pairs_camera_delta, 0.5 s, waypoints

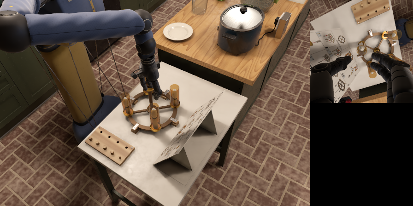R -13 -56 1263, 8 64 76, -48 -64 59, 55, tips 0 -39 176, 15 38 178, -15 38 178. Base. Camera 1255, -7 -64 -77

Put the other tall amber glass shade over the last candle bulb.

done
